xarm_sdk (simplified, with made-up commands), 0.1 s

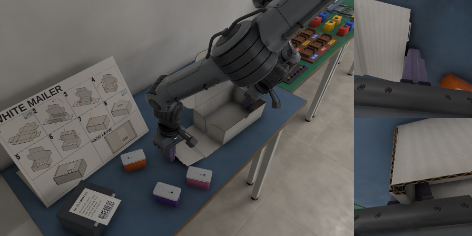R 142 -52 821, 27 -28 -92, 72 70 0, 14. L 432 234 817, 0 0 -100, 72 69 0, 0. Base. Camera 372 843 1563, 4 -73 -68, -100 -6 0
right.set_servo_cartesian([142.3, -52.1, 821.2, 179.9, 22.9, 134.1])
right.set_gripper_position(124)
left.set_servo_cartesian([432.1, 233.5, 816.9, -179.8, 0.1, 133.9])
left.set_gripper_position(0)
base.move(0.0, 0.0, 0.0)

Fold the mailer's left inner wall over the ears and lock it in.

right.set_servo_cartesian([145.8, -56.4, 813.4, 179.9, 24.8, 134.0])
right.set_gripper_position(98)
left.set_servo_cartesian([429.0, 229.9, 814.9, -175.9, 0.0, 133.9])
left.set_gripper_position(10)
base.move(0.0, -0.1, 0.0)
